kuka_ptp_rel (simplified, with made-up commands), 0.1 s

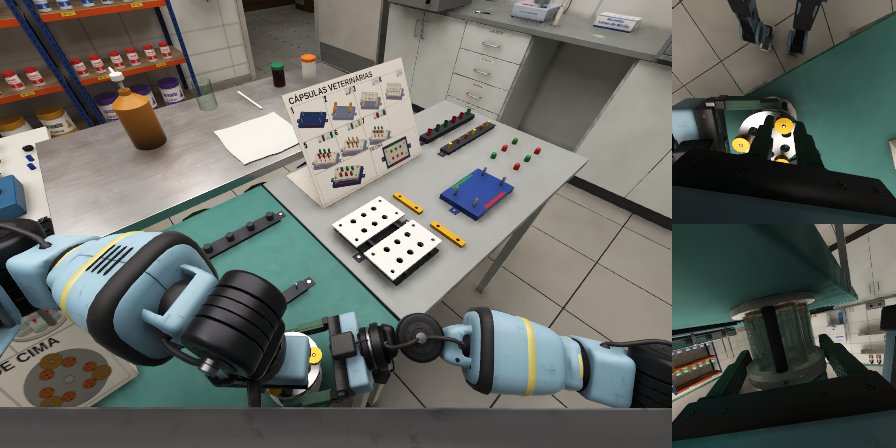R joints 53 35 -83 113 -72 23 -67, 272 72 61, -14 96 -25, -99 -14 0, 93. L joints 83 29 -89 140 -108 97 108, 236 87 102, 1 -1 -100, 2 100 -1, 29. Torso joints 498. Base. Head 0 47. Camera 120 0 562, 68 0 -73, 0 -100 0

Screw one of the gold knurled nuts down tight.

R: PTP_REL {A1 -0.03, A2 0.02, A3 0.02, A4 0.00, A5 0.03, A6 0.02, A7 -0.05}
R: GRIP(83.7)
L: PTP_REL {A1 -0.74, A2 0.00, A3 0.61, A4 0.10, A5 -0.35, A6 0.69, A7 6.03}
